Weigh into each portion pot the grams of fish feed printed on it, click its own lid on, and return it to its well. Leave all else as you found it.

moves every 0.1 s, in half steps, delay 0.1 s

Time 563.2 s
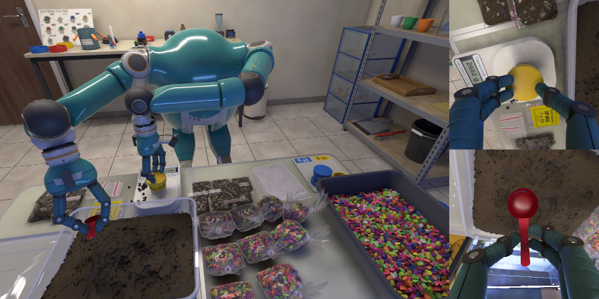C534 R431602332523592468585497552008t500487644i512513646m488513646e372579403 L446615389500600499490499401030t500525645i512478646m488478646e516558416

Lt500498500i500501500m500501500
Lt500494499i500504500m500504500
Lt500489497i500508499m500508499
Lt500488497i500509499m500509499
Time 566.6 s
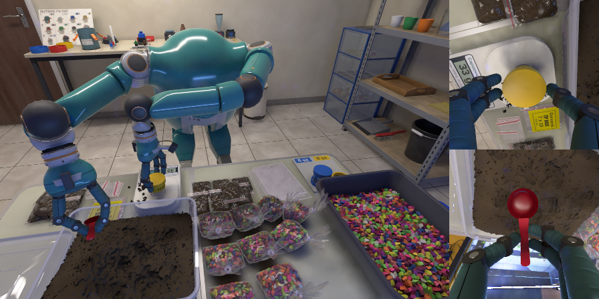C534 R431602332523592468585496552008t500487644i512513646m488513646e372579403 L446619388500600499490499401061t500539645i512461646m488461647e515560416

Lt500498500i500501500m500501500
Lt500493499i500504499m500505499
Lt500488498i500508499m500509499
Lt500486497i500510498m500510498
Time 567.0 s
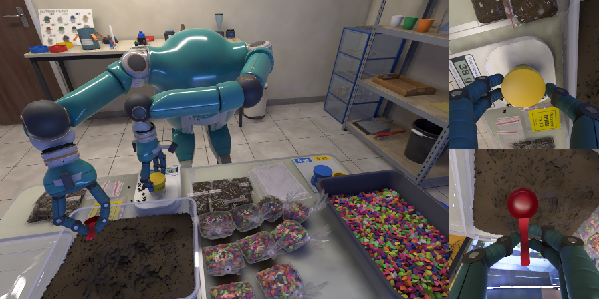C534 R431602332523592468585496552008t500487644i512513646m488513646e372579403 L446619388500600499490499400056t500537645i512464646m488463647e515560416

Lt500486497i500511498m500511498
Lm500512498
Li500511499
L499494498
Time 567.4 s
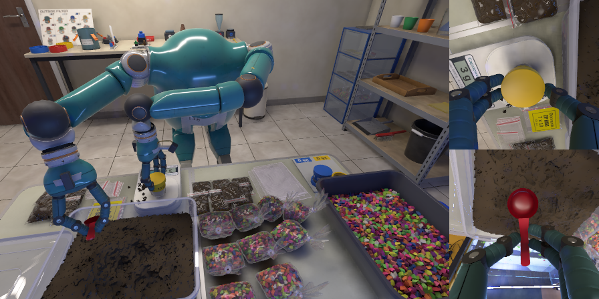C534 R431602332523592468585496552008t500487644i512513646m488513646e372579403 L446619388500600499490499400054t500535645i512464646m488464646e515560416

L499488498
L500478500
L500474500
L500476500
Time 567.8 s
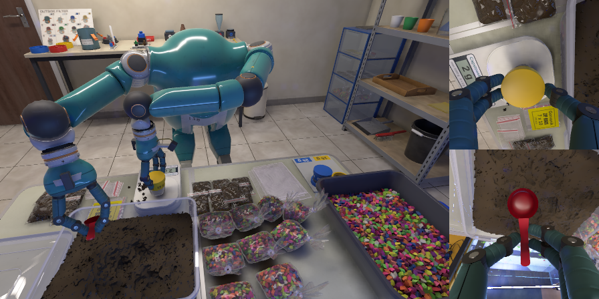C534 R431602332523592468585496552008t500487644i512513646m488513646e372579403 L446617388500600499490499400054t500535645i512465647m488464646e515559416

L500482500
hold
hold
hold
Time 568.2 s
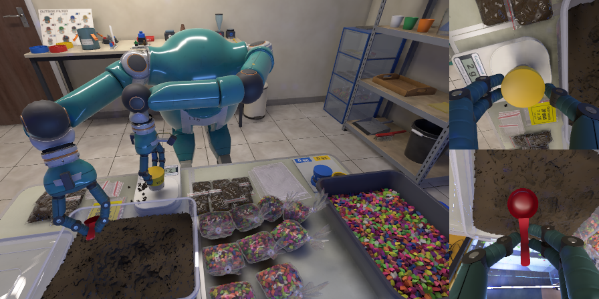C534 R431602332523592468585496552008t500487644i512513646m488513646e372579403 L446613388500600499490499400054t500535645i512465647m488464646e515556416

hold
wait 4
R496502502498508501500 L501490502t500484497i500513498m500513498
R492502506498518501500 L508480503t500481496i500515497m500515498
R485502510496532500500 L531474509500502500500
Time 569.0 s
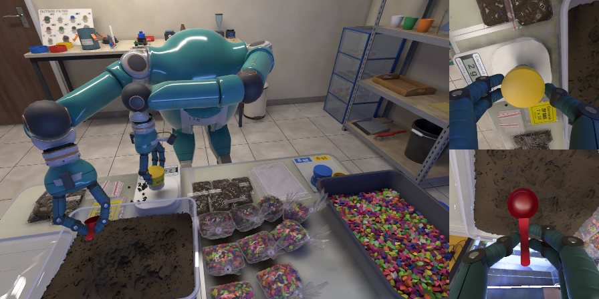C534 R431602332522592467587497549008t500487644i512513646m488513646e372579404 L446612388500600499490499400053t500535645i512465647m488464646e515556416

R480504514494544501500 L559472515500506500500
R479506515494552501500 L592478523500508500500t500482496i500514497
R477506516494554501500 L615484529500510500500
R477506516494554501500 L627490530502512499500
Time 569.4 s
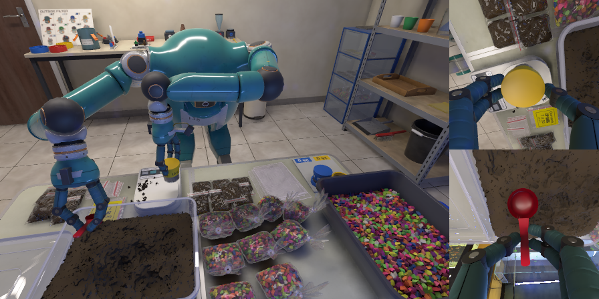C534 R426603335509590458598499518008t500487644i512513646m488513646e369580406 L461607392500600499486499401053t500535645i512465646m488465647e529554414

R477506516494554501500 L629494529502512499500t500483497i500513498m500513498
R477506516493554499500 L629496529502512499500
R477506516493556499500e501494497 L631498529502512499500
R479506515494556501500e498474492 L630500527502512499500
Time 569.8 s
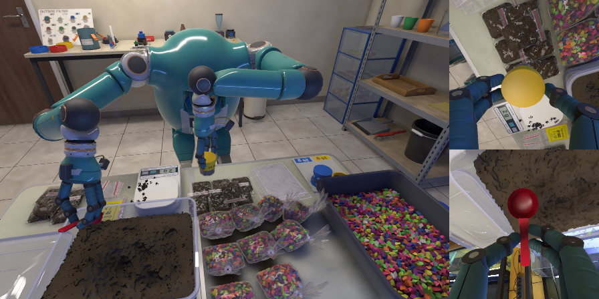C534 R420605338491588454597498478008t500487644i512513646m488513646e369582407 L489605398500600499477499403053t500535645i512465646m488465647e557555418

R478506513494556501500e497468490 L631500526502512499500t500484496i500512498
R476508514492554502500e501468488 L631500524502514499500
R476508514493552504500e506470486 L629500525500514500500m500512498
R474510515491550509500e511476486 L630500527500512500500
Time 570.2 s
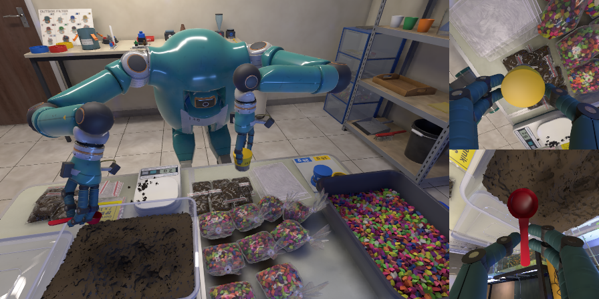C534 R415606341471586457581498441008t500487644i512513646m488513646e369576405 L517605403499600499467499405053t500535645i512465646m488465647e582555431

R476514514491548513500e516480483 L630500527501512497500
R476518514488548517500e521474479 L631500524501512497500
R476520514489546519500e521456476 L631500524502512499500
R476520514490544521500e527440473 L631500526500512500500
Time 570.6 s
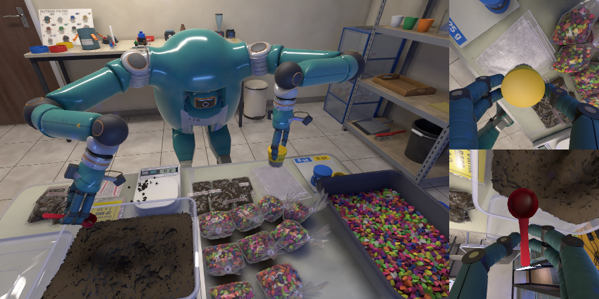C534 R409610345448578466555500416008t500487644i512513646m488513646e372571402 L545605408500600499459499409053t500535645i512465646m488464647e602552452

R473520513490544521500e533440472 L629500525500512500500
R478524513491540518500e535456476 L625504522501512497500
R484528513493534517500e539470476 L621506518501512497500
R496530509496522513500e537486479 L611512507500510500500
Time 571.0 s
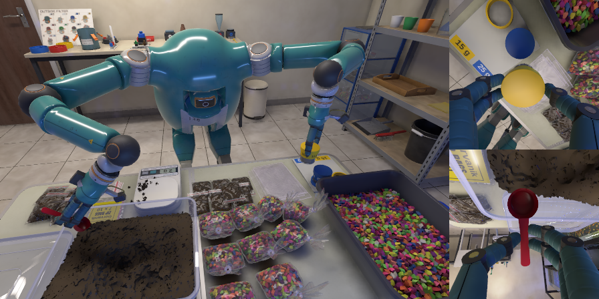C534 R403613348429567480527499404008t500487644i512513646m488513646e378560396 L572606413500600500451499413053t500535645i512465646m488464647e611546475

R507532505497512508500e530504485 L602520498500510500500
R515532504e524506490 L595526493499508498500
R518532504501502497500e521502492 L586530493499508498500
R518528504500500491500e511496495 L567532496499506498500
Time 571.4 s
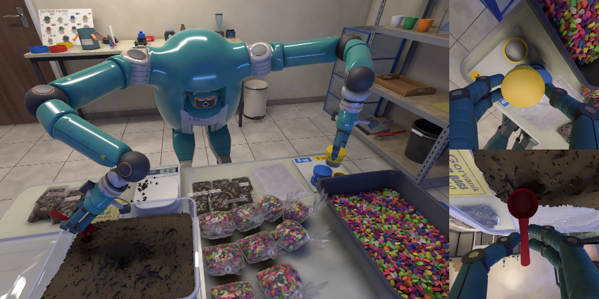C534 R404620349424563485519499402008t500487644i512513646m488513646e385559392 L593610412499600500446499416053t500535645i512465646m488464647e612544484

R517526503500500487500e504496498 L546536497
R510518502502500486500 L523528497500502500500
R504512500503500483500 L507520496
R500508500504500485500 L499512498
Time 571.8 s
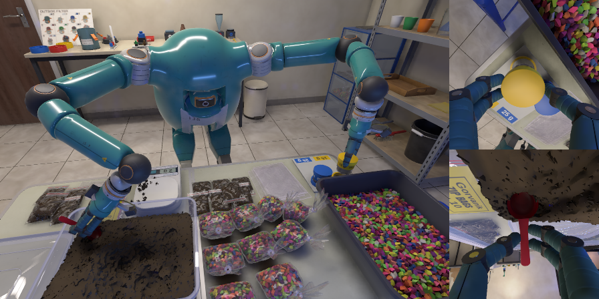C534 R407624350430569485518498402008t500487644i512513646m488513646e386558392 L602617412499600500444499417053t500535645i512465646m488464647e613545485

R500502500502500490500 L500504500499500498500
hold
hold
hold
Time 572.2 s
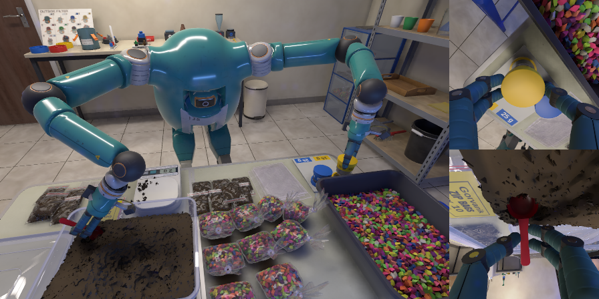C534 R407625350434574486518498402008t500487644i512513646m488513646e384558393 L602618412500600499443499418053t500535645i512465646m488464647e613545485

hold
hold
hold
hold
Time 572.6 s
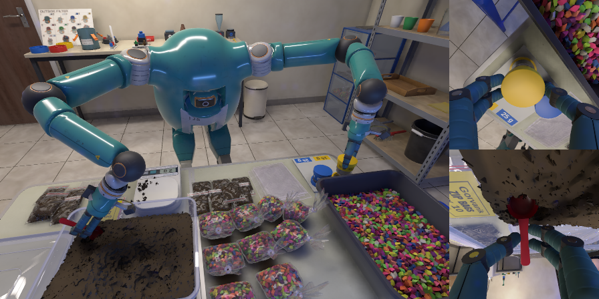C534 R407625350434574486518498402008t500487644i512513646m488513646e384558393 L602618412500600499444499417053t500535645i512465646m488464647e613545485

hold
hold
hold
hold
hold
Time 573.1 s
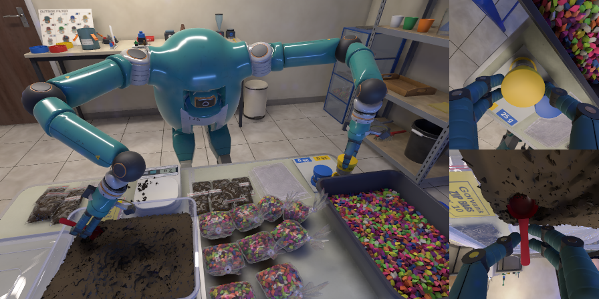C534 R407625350434574486518498402008t500487644i512513646m488513646e384558393 L602618411500600499444499417053t500535645i512465646m488464647e613545485

hold
hold
hold
hold
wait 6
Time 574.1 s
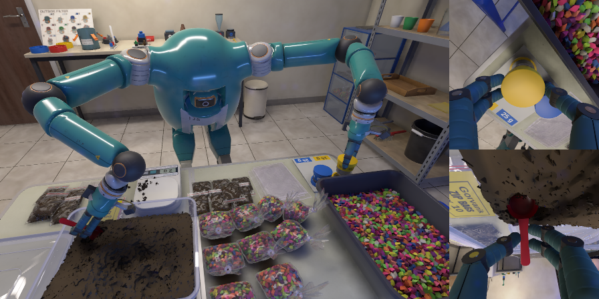C534 R407625350434574486518498402008t500487644i512513646m488513646e384558393 L602618411500600499444499417053t500535645i512465646m488464647e613545485

hold
Rt500523488i500482492
hold
hold
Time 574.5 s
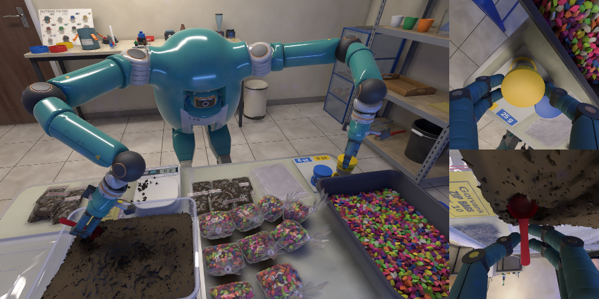C534 R407625350434574486518498402008t500487644i512513646m488513646e384558393 L602618411500600499444499417053t500535645i512465646m488464647e613545485

hold
hold
hold
hold
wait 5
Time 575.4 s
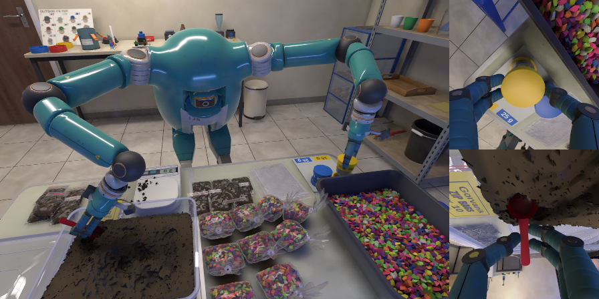C534 R407625350434574486518498402008t500487644i512513646m488513646e384558393 L602618411500600499444499417053t500535645i512465646m488464647e613545485

hold
hold
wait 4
Rt500518491i500487494m500484493 L500504500
Rt500506497i500495498m500494498 L500510500
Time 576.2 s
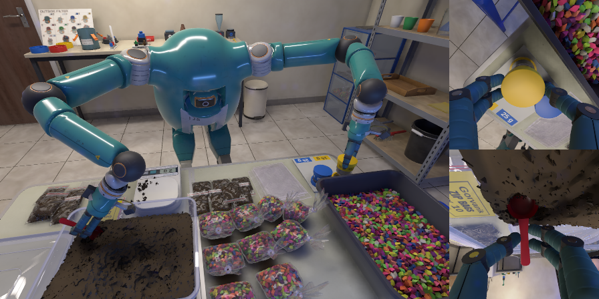C534 R407625350434574486518498402008t500487644i512513646m488513646e384558393 L602618411500600499444499417053t500535645i512465646m488464647e613545485

Rt500499500i500501500m500501500 L500518500t500485497i500511498
Rt500498500i500502500m500502500 L500522500t500486497
R504496500t500497500i500503500m500503500 L500524500m500511498
R510490502t500498500 L500522500
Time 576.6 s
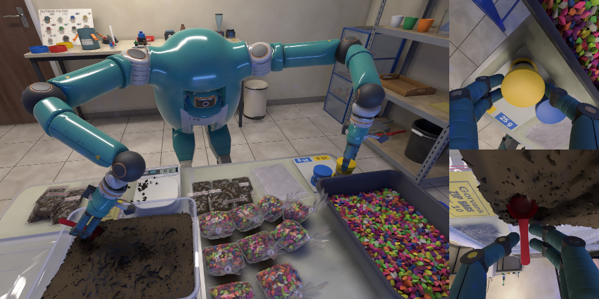C534 R407625350434574486518498402013t500485644i512515647m488515646e384558393 L602622412500600499444499417053t500535645i512465646m488465647e613546484

R518480504 L500520500
R525470505501500497500i500502500m500501500e511476495 L500518500
R526458503503500492500t500499501m500501500e507464496 L499514498
R522448500502500486500t500498501m500501500e495462503 L500508500
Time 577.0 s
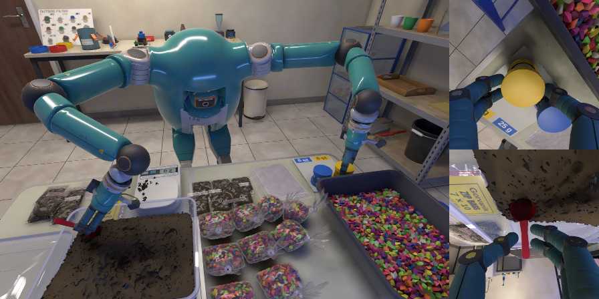C534 R412620350435575486518498402016t500483645i512517647m488516646e385555392 L602626412500600499444499417053t500535645i512465646m488464647e613548484

R514436497504502476500m500501500e478460513 L500502500e499498498
R508426494509504469500m500501500e464458522
R504424491509504464500t500499500
R503432492508504467500
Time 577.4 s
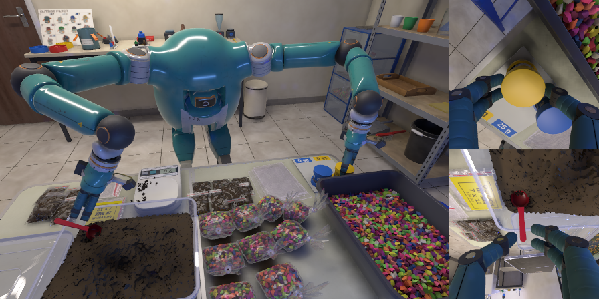C534 R415606350450586491516499401019t500482645i512518647m488518646e382546395 L602626411500600499444499417053t500535645i512465646m488465646e613548483

R501446493504502473500
R502464495504500482500
R501482497503500492500
hold
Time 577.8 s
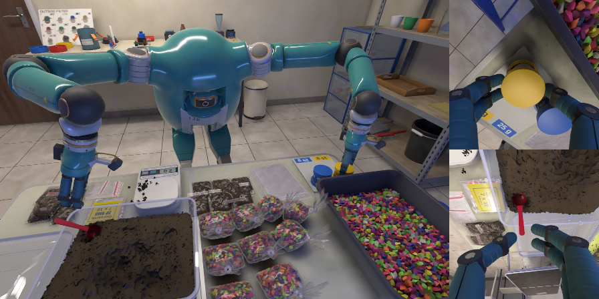C534 R416596349466594494515500401020t500481645i512518647m488518646e376542398 L602627411500600499443499417053t500535645i512465646m488465646e613548483

hold
hold
hold
hold
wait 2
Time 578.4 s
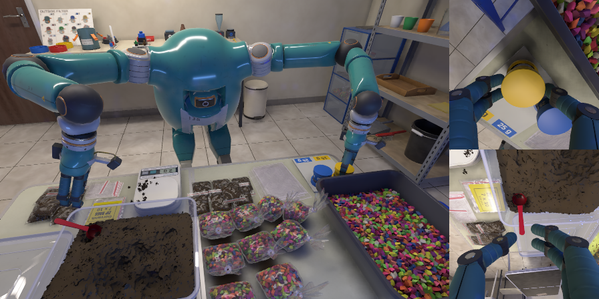C534 R416596349466594494515500401020t500481645i512518647m488518646e376542399 L602627411500600499444499417053t500535645i512465646m488465646e613548483

hold
hold
hold
hold
hold
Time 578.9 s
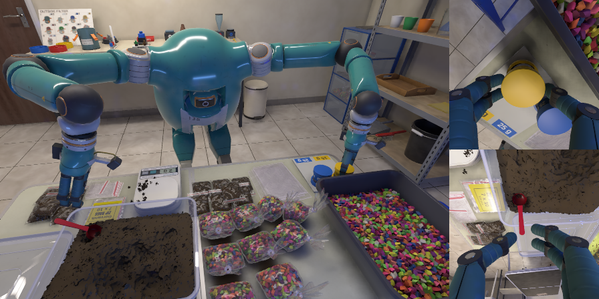C534 R416596349466594494515500401020t500481645i512518647m488518646e376542399 L602627411500600499444499417053t500535645i512465646m488465646e613548483

Lt500489498i500508499m500508499
Lt500496500i500503500m500503500
Lt500501500i500499500m500499500
Lt500502500i500498500m500498500
Lt500503500i500497500m500497500
Lt500504500i500496500m500496500
Lt500509500i500492500m500492500
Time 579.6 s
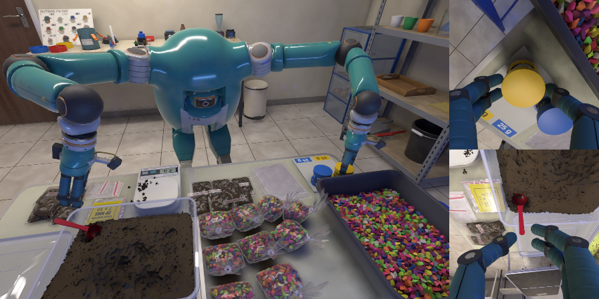C534 R416596349466594494515500401020t500481645i512518647m488518646e376542399 L602627411500600499444499417059t500538646i512462647m488462647e613548483

Lt500507500
hold
Lm500498500
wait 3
L500490500
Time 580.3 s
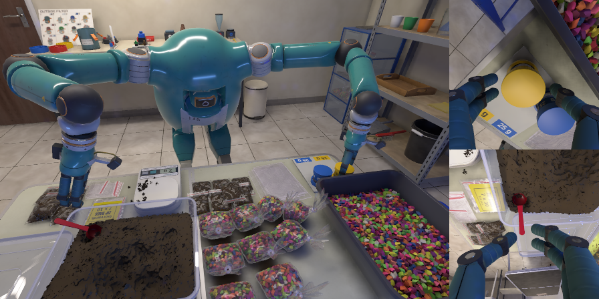C534 R416596349466594494515500401020t500481645i512518647m488518646e376542399 L602627411500600499444499417074t500546646i512455647m488455647e613548483

L500478500
L501462502500498500500
L499450507500494500500
L499438516501486502500
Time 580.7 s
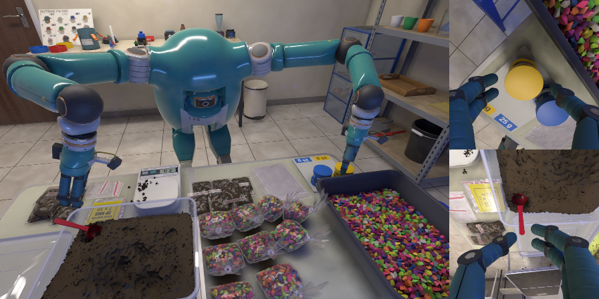C534 R416596349466594495515500401020t500481645i512518647m488518646e376542399 L602621412500600499444499417074t500546646i512455647m488455647e613547484

L500434527501478502500
L498432537500470500500
L497432544500466500500
L500434545500464500500
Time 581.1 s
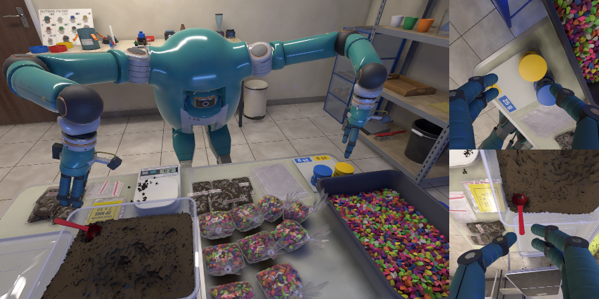C534 R416596349466594495515500401020t500481645i512518647m488518646e376542399 L602607418500600499460499408074t500546646i512455647m488455647e612540491

L500442540501466502500
L499456530501474502500
L498470519500484500500
L500486509500492500500
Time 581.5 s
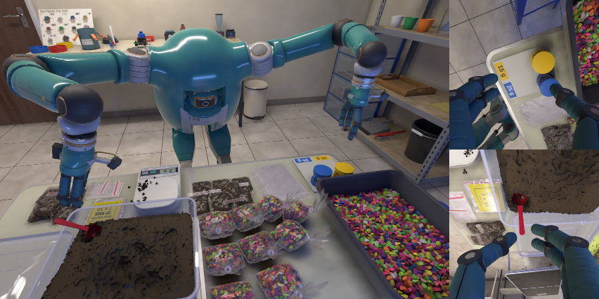C534 R416596349466594494515500401020t500481645i512518647m488518646e376542399 L602595426500600499481499402074t500546646i512455647m488455647e611533500

L499496503
L500500500
hold
hold
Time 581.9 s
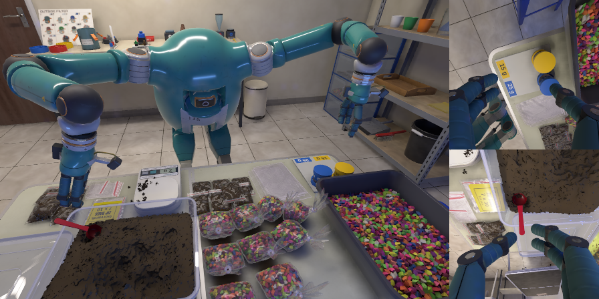C534 R416596349466594495515500401020t500481645i512518647m488518646e376542399 L602594426500600499484499401074t500546646i512455647m488455647e610532501

hold
hold
hold
hold
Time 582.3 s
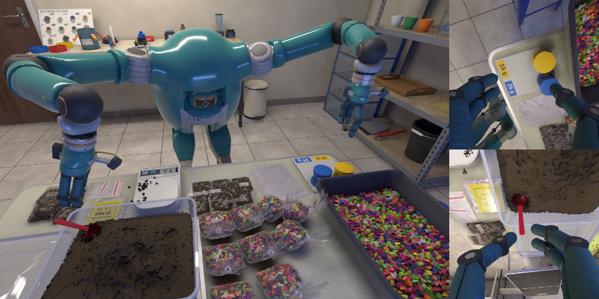C534 R416596349466594494515500401020t500481645i512518647m488518646e376542399 L602594426500600499484499401074t500546646i512455647m488455647e610532501

hold
hold
hold
hold
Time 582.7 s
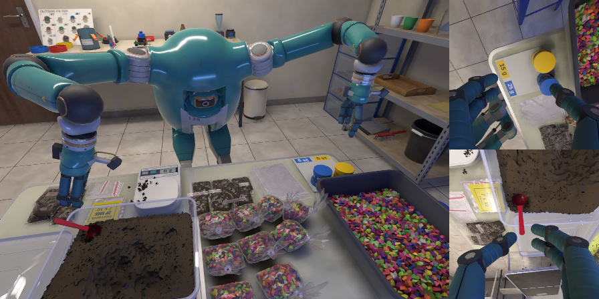C534 R416596349466594494515500401020t500481645i512518647m488518646e376542399 L602594426500600499484499401074t500546646i512455647m488455647e610532501

done
